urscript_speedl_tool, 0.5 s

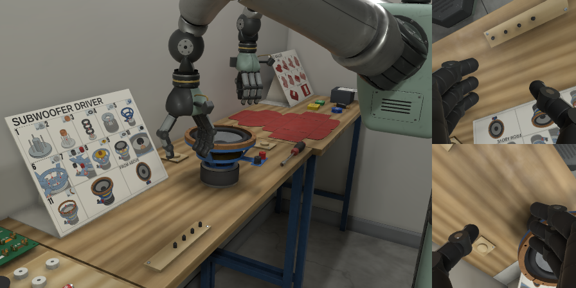R 106 299 1373, 0 100 -2, 35 -2 -94, 59, tips 0 -39 145, 23 38 146, 0 38 147, -23 38 147. L -59 326 912, 0 100 -2, -85 0 -53, 60, tips 0 40 145, 23 -37 146, 0 -38 147, -23 -38 147. Base. Camera 1380, 1 32 95, 100 -3 0

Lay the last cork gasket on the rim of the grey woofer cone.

speedl(in_tool([0.182, -0.043, 0.005, 0.02, 0.00, 0.00]), a=5) # right
rq_move(133) # right
set_thumb([0.000, 0.000, 0.000]) # right
set_index([0.000, 0.000, 0.000]) # right
set_middle([0.000, 0.000, 0.000]) # right
set_ring([0.000, 0.000, 0.000]) # right
speedl(in_tool([0.000, -0.001, 0.000, 0.00, 0.00, 0.00]), a=5) # left
rq_move(132) # left
set_thumb([0.000, 0.000, 0.000]) # left
set_index([0.000, 0.000, 0.000]) # left
set_middle([0.000, 0.000, 0.000]) # left
set_ring([0.000, 0.000, 0.000]) # left
set_base([0.000, 0.000, 0.000])
